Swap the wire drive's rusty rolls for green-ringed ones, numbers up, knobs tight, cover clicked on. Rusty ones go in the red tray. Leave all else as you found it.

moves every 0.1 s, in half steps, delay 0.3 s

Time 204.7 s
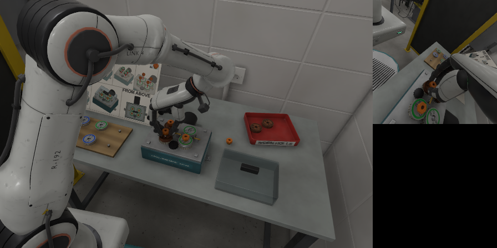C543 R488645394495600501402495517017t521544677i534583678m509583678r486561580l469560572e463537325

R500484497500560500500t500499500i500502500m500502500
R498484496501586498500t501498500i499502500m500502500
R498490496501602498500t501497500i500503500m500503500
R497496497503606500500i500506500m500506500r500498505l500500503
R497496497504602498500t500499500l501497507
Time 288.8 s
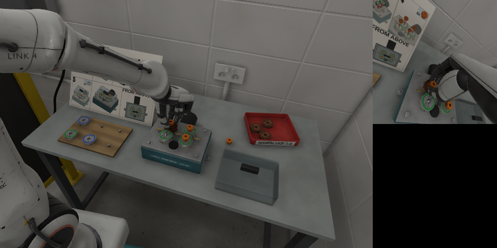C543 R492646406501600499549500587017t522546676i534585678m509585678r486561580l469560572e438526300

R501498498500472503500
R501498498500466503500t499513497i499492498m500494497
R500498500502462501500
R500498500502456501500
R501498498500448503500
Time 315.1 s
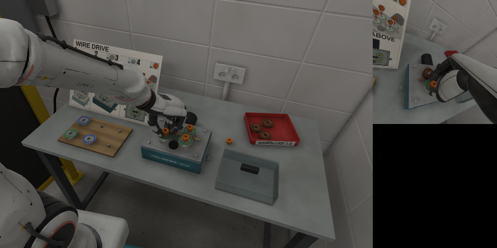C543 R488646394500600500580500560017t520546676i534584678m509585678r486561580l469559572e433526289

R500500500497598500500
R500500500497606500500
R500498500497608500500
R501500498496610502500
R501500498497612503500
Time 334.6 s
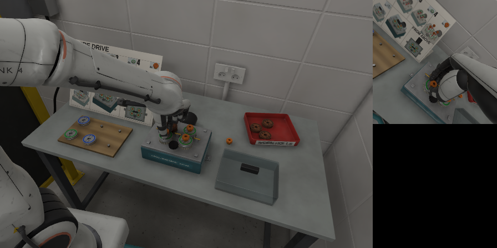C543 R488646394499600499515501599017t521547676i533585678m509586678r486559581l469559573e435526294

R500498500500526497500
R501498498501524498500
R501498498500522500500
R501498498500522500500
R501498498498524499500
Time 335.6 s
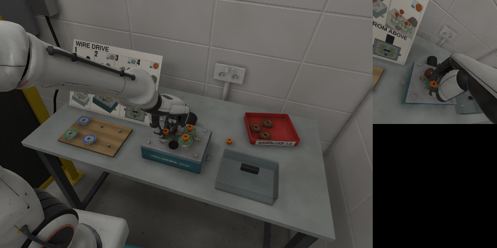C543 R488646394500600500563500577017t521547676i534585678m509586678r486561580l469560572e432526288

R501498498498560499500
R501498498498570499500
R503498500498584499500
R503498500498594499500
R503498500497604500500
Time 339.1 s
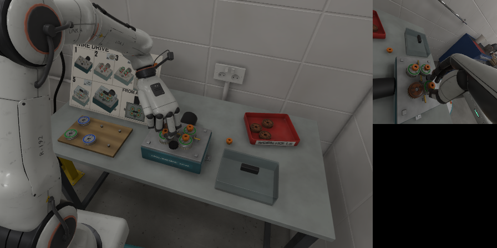C543 R489644394500600500565500424028t520541676i534590677m509591678r486560584l469557578e443533327

R498498496503398500500r500500503l501500502
R498498496503414500500
R498498496504426501500r500501502l500499502
R498498499503436503500
R498498499502444501500
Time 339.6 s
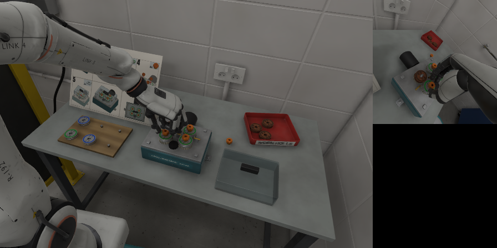C543 R489644394500600499599500517029t521541676i534591678m509592678r486556592l470557582e436526299

R500498500503454500500
R501498498504460501500
R501498498504466501500
R503496500503472500500
R503496500503474500500
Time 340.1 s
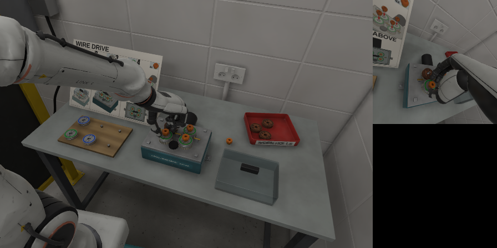C543 R488644394500600498573501569029t521541676i534591678m509592678r486557594l469556584e432526288

R503498500502474501500
R501498498502476501500
R500498500502478501500
R500498500502476501500
R503500500502472501500
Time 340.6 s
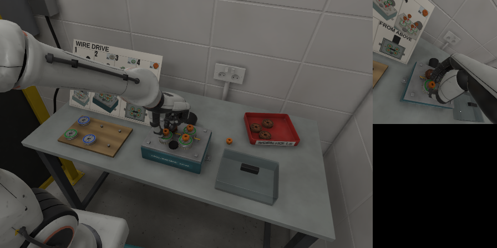C543 R488644394500600499550501587029t521541676i534591678m509592678r486557594l469556584e431526287

R501500498502468501500
R501500498500464500500
R500498500500458500500
R502498501502452501500
R503500500500446503500
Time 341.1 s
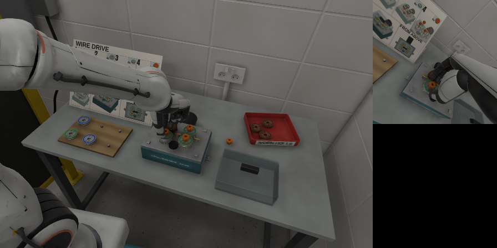C543 R488644394500600500526500597029t521541676i534591678m509592678r486557594l469556584e432526290

R503502497500438503500
R501502498499424502500
R501502498499414502500
R501510498497404503500
R503518497497404503500
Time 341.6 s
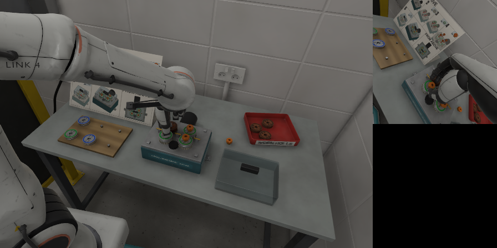C543 R488644394501600500477500597029t521541676i534591678m509592678r486557594l469556584e440526299

R503516497497440503500
hold
hold
hold
Rt501502500i500497500m500497500
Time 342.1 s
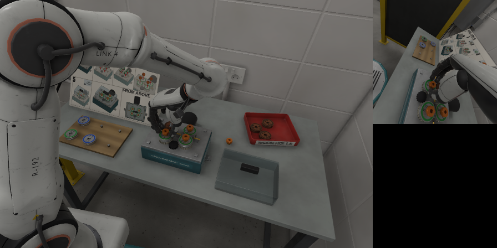C543 R489646394501600502415500553029t521541676i534591678m509592678r486557594l469556584e456532316

Rt501504500i500495500m500495500
Ri500495500
Rt500503500i500495500m500495500
Rt500503500i500495500m500495500
Rt500498500i500494500m499500500
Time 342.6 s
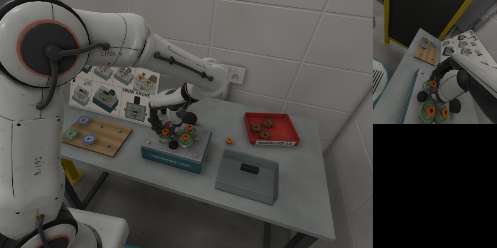C543 R489646394500600500415500553025t521543676i534589678m509589678r486557594l469556584e457532317

Rt501508498i499496498m499496498r500500499l501500499
Rt502519495i498492497m499492496r500500496l501501496
R500498497500506500500t503528491i497489495m499488494
R498498499500544500500t502519494i498491497m500491496r500500496l501501496
R498498499498584499500t502517495i498490497r500500496l501501497
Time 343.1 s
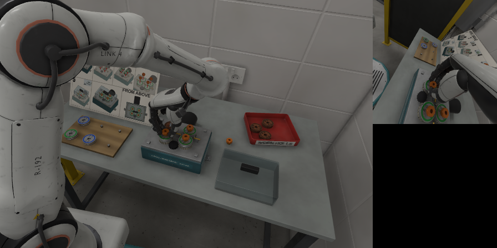C543 R489646394500600500415500553019t521545676i534584678m509586678r486557593l470556584e457532317

R498496499501598498500t502520494i498489497m500490497r500500496l501501497
R498498499503596497500t502524493i498487496m499488496r500501496l500501497
R500498497503584497500t502526491i498487495m499488495r500501496l500500497
R500498497503572497500r499501496l500501497
R500498497501560496500r499501496l500501497
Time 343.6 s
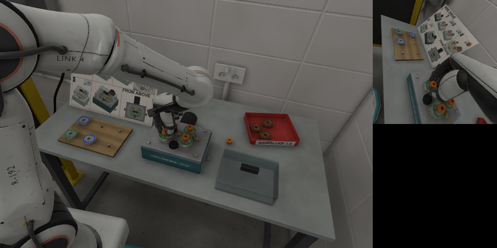C543 R489646394499600499460501592017t521546676i534584678m509585678r486557587l470558578e448528307

R500498497500552497500l500501497
R500498497500544497500r500502498
R501498498500536497500
R500498500500532497500
R501498498500528497500i497486495r499502499
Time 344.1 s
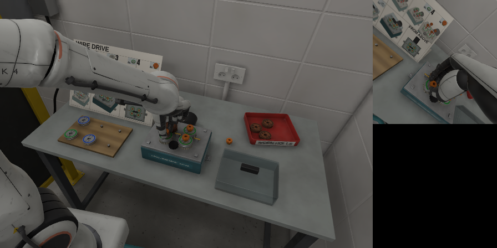C543 R488646394499600499520501598016t521547676i534584678m508585678r486558581l469559573e435526294

R501498498500526497500
R501498498501524498500
R501498498500522500500
R501498498498522499500
R501498498498524499500
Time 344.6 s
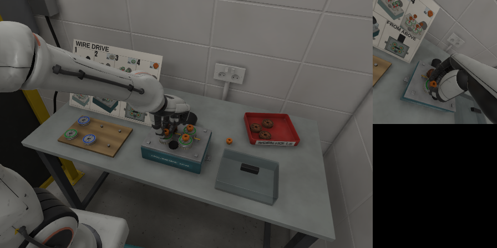C543 R488646394500600500547500588016t521547676i535584678m508585678r485561580l469559572e432526289

R501498498500528500500
R501498498500530500500
R501498498498532499500
R501498498498542499500
R501498498498550499500
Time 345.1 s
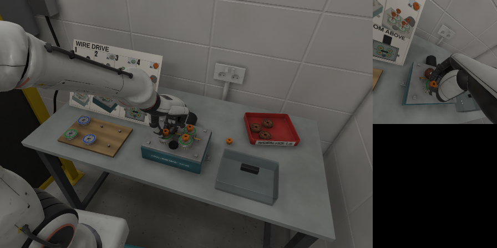C543 R488646394500600500567500575016t521547676i535584678m508585678r485561580l469559572e432526288

R501498498498558499500
R503498500498574499500
R503498500498590499500
R501498498497594500500
R503498497497592500500
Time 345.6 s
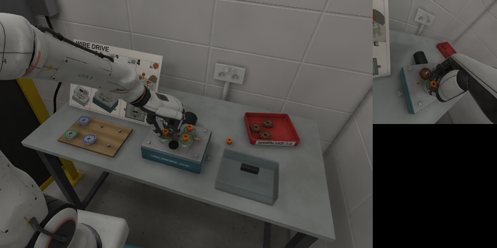C543 R488646394500600501594500535016t521547676i535584678m508585678r485561580l469559572e434526293

R503498497499582502500
R503498497499572502500
R503498497499568502500
R501498496497566503500
R501498496497566503500
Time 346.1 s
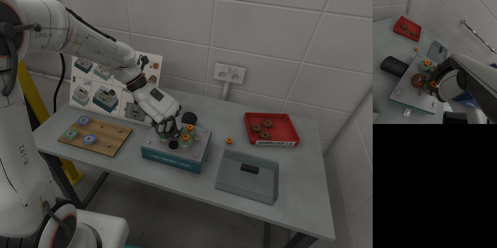C543 R488646394501600501589500454016t521546676i534583678m508585678r485561580l469559572e439529316

R501498496499566502500
R499498494500566503500t506526492
R499498494500566503500
R499498494500566503500t509526492
R498498496500568503500
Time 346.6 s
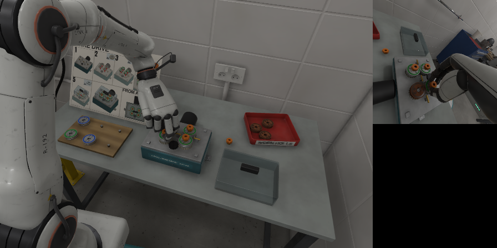C543 R489646394501600500544499410015t517546676i535581677m508585678r485561580l469559572e444535332

R497498495500568503500t512527491
R495498496500568503500
R495498496502568504500i497492497m500486494
R494498498503566503500
R494498498503554503500t513527491
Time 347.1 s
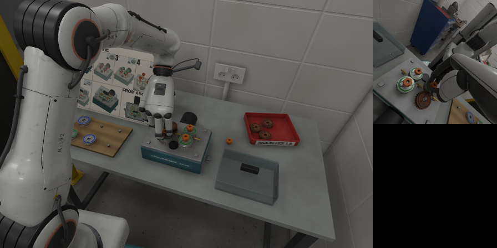C543 R489646394502600499482500402015t516546676i534579677m509586678r485561580l469559572e453541340

R498498499500498500500
Rt516527491
hold
hold
hold
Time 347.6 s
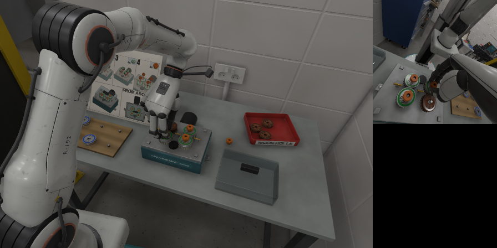C543 R489646394502600498454499411016t516546676i534580677m510587678r485561580l469559572e458543341

Rt514525492m498486494
R500496497t507511497i499496498m499494497
Rt500499500i500501500m501500500
R498492499t500499500m501501500
R498476499500500500500t501499500i500502500m500502500
R500460500500492500500t501499500i500502500m500502500
R500464503500456500500t501497500i500505500m500504500r500500501l500500501
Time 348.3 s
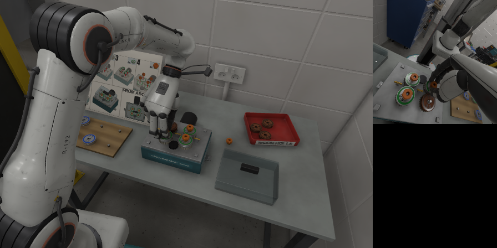C543 R489646394502600499455500411017t516545676i534581677m510587678r485561580l469559572e457543341

R501476506500418500500t502491501i500512501m500508500r500498506l501497504
R500488510497398500500t503487500i500517500m499512499r500498505l501497508
R502494510497392500500t504488500i500516500m499512499r500497509l501498505
R502498510497388500500i500510500m499508500
R501498508498390499500r500499507l500500502
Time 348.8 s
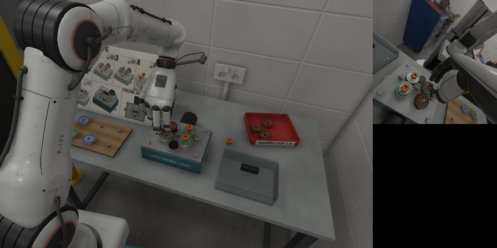C543 R490639395501600500486500401028t517541676i534587677m510592678r485560582l469558574e452540338

R501496508498390499500r500500503
R502496510500390500500i500501500r500500503l501500502
R502496510500392500500l501500502
R501498508500396500500l501500502
R501498506502400501500l500500503
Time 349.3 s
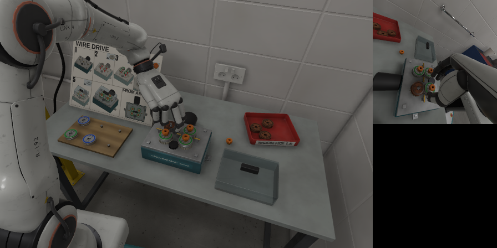C543 R490639398501600499578499438053t521529676i534603678m509604678r486557592l469556581e441532324

R501498506503402500500
R501496506503414500500
R499498504502430501500
R500498503503440503500
R503498503504450501500
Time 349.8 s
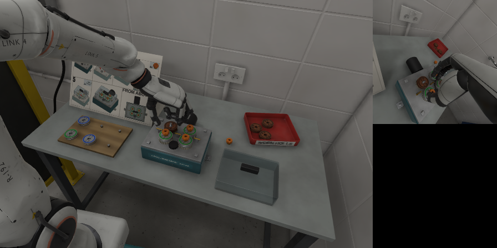C543 R491639400501600497595500531054t521529676i534604678m509604678r486557594l469556584e436526299

R503496503504460501500
R502496504503466500500
R503498503503468500500
R502500501502470501500
R502500501502472501500
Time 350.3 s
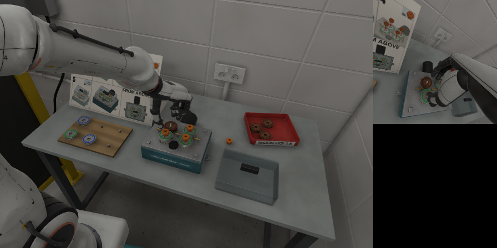C543 R491639402501600498565501576054t521529676i534604678m509604678r486557594l469556584e434526292

R502500501502472501500
R502498501502470501500
R502498504500468503500
R502498504500466503500
R502500504499462502500
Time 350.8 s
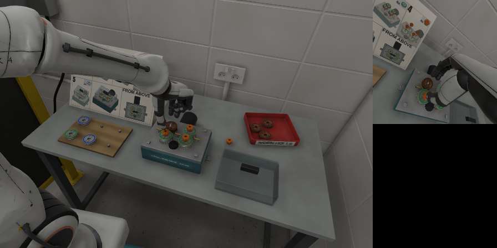C543 R491639402502600499540500591054t521529676i534604678m509604678r486557594l469556584e434526293

R502498504502456501500
R502500504500452503500
R502500504500442503500
R503500505500430503500
R503500505497422503500
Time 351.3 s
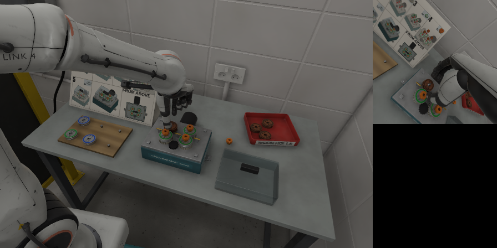C543 R491639403502600499505501600054t521529676i534604678m509604678r486557594l469556584e438526298

R504502508497410503500
R504510508497406503500
R503530505496424505500
R503550503496448505500
R503556500497474503500
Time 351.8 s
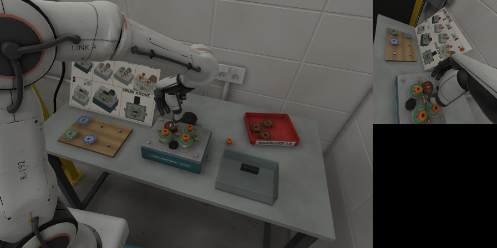C543 R492638405503600500439502579054t521529676i534604678m509604678r486557594l469556584e452530313

R500548497
R500526497
hold
hold
R498498499
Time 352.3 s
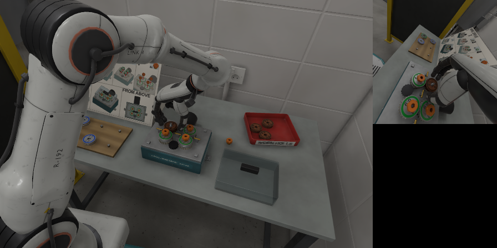C543 R493649407502600500412502547054t521529676i534604678m509604678r486557594l469556584e464538327

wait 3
R498496499
hold
hold
Rm500499500
Rt500504500i500496500m500495500
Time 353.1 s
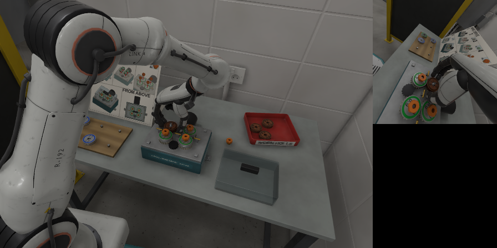C543 R493651407501600500412502548054t521529676i534604678m509604678r486557594l469556584e464538327

hold
Rt500504500i500496500m500495500
Rt500503500i500496500m500495500
Rt500499500i500496500m500494500
Ri500496500m500500499
Rt500505499i500499500m500498499
Rt501514498i499497499m500495498r500500496l501500497
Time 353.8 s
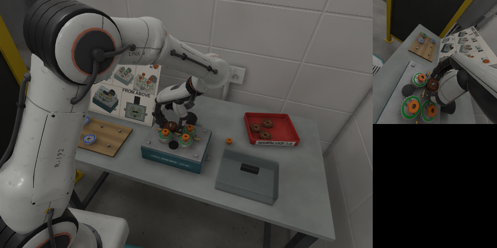C543 R493651407501600500412501548045t521533676i534599678m509598678r486557594l469556584e464538327

Rt502521496i499493498m500490497l501501496
Ri499492498r500500496
R498484499t501520496i499490498m500489497r500500496l501501496
R498462499499500502500r500500496
R504444498500502503500r500501496l501501497
R511440499502506501500r500501496l500501497
